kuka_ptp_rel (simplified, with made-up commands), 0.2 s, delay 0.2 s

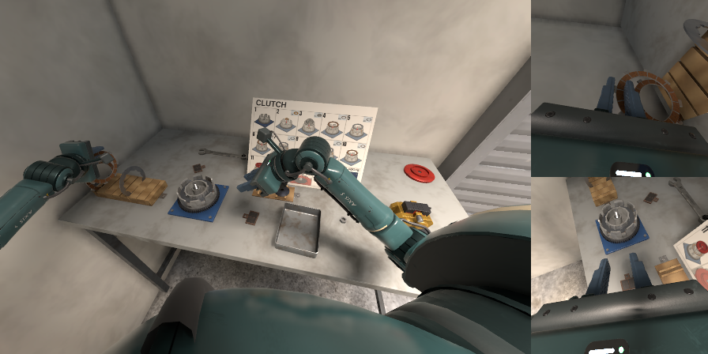R joints 23 31 -24 124 -130 76 -4, 464 -95 166, 50 58 -65, 76 -65 1, 33. L joints 56 36 -52 60 -147 23 -71, 762 319 157, 93 -8 -35, -34 17 -93, 17. Torso joints 452. Base. Head -19 44. Camera 107 -27 534, 68 -24 -69, -33 -94 0

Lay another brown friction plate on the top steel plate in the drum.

L: PTP_REL {A1 1.22, A2 0.32, A3 2.55, A4 3.95, A5 2.00, A6 6.60, A7 5.90}
L: GRIP(0.1)
